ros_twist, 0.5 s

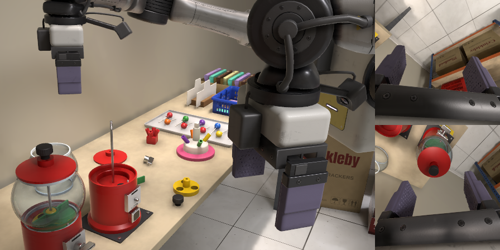R 612 -23 436, 2 0 -100, 2 100 0, 79. L 423 399 426, 0 0 -100, 0 100 0, 94. Base. Camera 628 731 649, -29 -88 -38, -95 30 4

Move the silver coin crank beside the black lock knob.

right_twist: {linear: {x: -0.123, y: -0.208, z: -0.005}, angular: {x: -0.02, y: -0.17, z: -0.26}}
right_gripper: {position: 0.066}
left_twist: {linear: {x: 0.000, y: 0.000, z: 0.000}, angular: {x: 0.00, y: 0.00, z: 0.00}}
left_gripper: {position: 0.094}
cmd_vel: {linear: {x: 0.000, y: 0.000}, angular: {z: 0.000}}
